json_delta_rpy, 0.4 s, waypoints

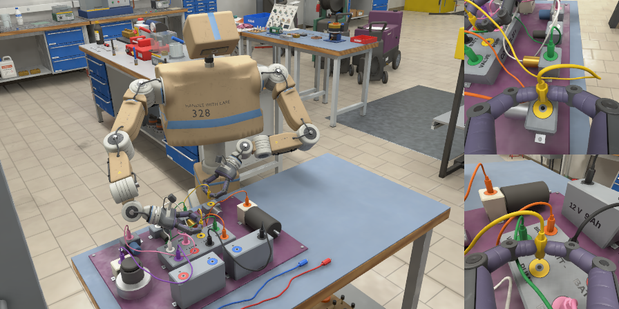R 533 -164 82, 16 92 -34, 99 -17 1, 6, tips 0 -13 130, 0 10 130. L 348 -107 76, 44 -74 -51, -87 -50 -1, 7, tips 0 13 130, 0 -11 131. Base. Camera 1678 -339 906, -87 22 -44, 26 96 -4

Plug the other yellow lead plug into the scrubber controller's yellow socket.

{"right": {"position": {"x": -0.4, "y": -2.8, "z": -21.9}, "rotation": {"roll": 5.2, "pitch": -1.9, "yaw": -0.1}, "grip": 0.00, "thumb": {"thumb_x": 0.0, "thumb_y": 18.0, "thumb_z": -13.0}, "index": {"index_x": 0.0, "index_y": -27.0, "index_z": -20.8}}, "left": {"position": {"x": -1.4, "y": 5.1, "z": -20.8}, "rotation": {"roll": -0.5, "pitch": 0.4, "yaw": 0.0}, "grip": 0.00, "thumb": {"thumb_x": 0.0, "thumb_y": -10.2, "thumb_z": -6.0}, "index": {"index_x": 0.0, "index_y": 18.9, "index_z": -14.0}}, "base": {"forward": 0.3, "left": -0.6, "turn_left": 0.0}}
